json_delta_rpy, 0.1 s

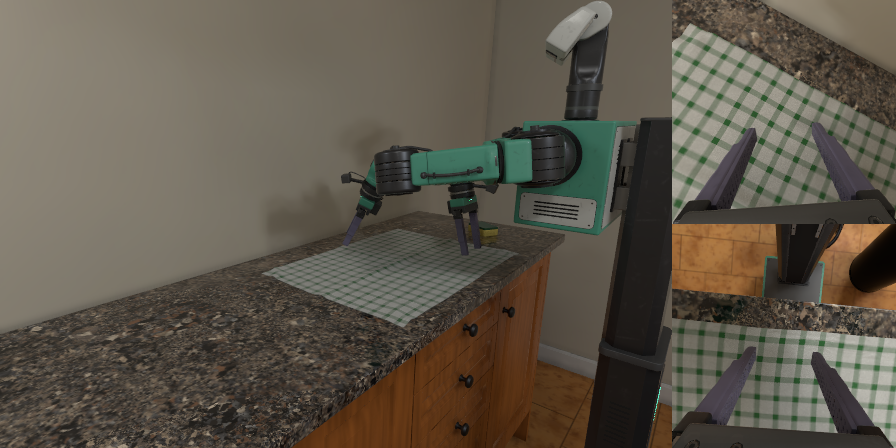R 284 -40 73, -24 -1 -97, 0 100 -1, 68. L 592 106 79, 45 10 -89, 52 -84 16, 68. Camera -171 1014 405, 65 -72 -24, -75 -67 0

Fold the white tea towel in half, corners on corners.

{"right": {"position": {"x": -4.4, "y": 11.9, "z": -3.5}}, "left": {"position": {"x": 14.6, "y": -17.1, "z": -3.6}, "rotation": {"roll": 2.2, "pitch": -1.4, "yaw": -6.3}}}
